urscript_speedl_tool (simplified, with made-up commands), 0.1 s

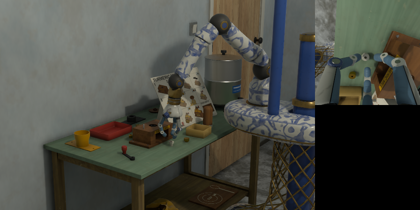R 60 690 2041, -10 100 1, -63 -7 77, 36, tips 0 -26 147, 23 13 146, -22 13 146. Base. Camera 750, 0 26 97, 100 0 0

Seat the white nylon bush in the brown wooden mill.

speedl(in_tool([-0.011, 0.003, 0.021, 0.00, 0.00, 0.00]), a=5)
rq_move(190)
set_thumb([0.000, 0.000, 0.000])
set_index([0.000, 0.000, 0.000])
set_middle([0.000, 0.000, 0.000])
set_base([0.000, 0.000, 0.00])
